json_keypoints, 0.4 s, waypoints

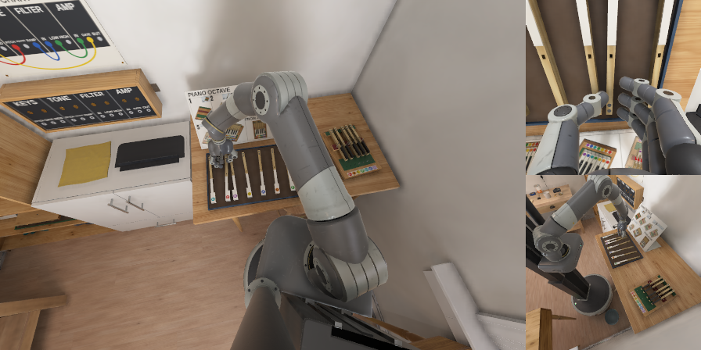R 447 493 44, -1 5 -100, -34 94 5, 16, tips 0 -20 176, 30 18 178, 0 19 178, -30 19 178. Base. Camera 0 173 918, 42 11 -90, 25 -97 0
{"arm": {"points": [448.5, 486.6, 164.3, 452.8, 476.0, 43.6, 440.8, 509.4, 45.4], "thumb": [0.0, -20.3, 175.6], "index": [30.3, 18.5, 177.8], "middle": [0.0, 18.5, 178.1], "ring": [-30.3, 18.6, 177.9]}, "base": [0.0, 0.0, 0.000]}

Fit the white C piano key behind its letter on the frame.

{"arm": {"points": [452.9, 473.6, 164.4, 457.2, 463.1, 43.6, 445.2, 496.3, 45.4], "thumb": [0.0, -20.2, 175.6], "index": [30.3, 18.6, 177.8], "middle": [0.0, 18.6, 178.1], "ring": [-30.3, 18.1, 177.8]}, "base": [-0.1, 0.0, 0.000]}
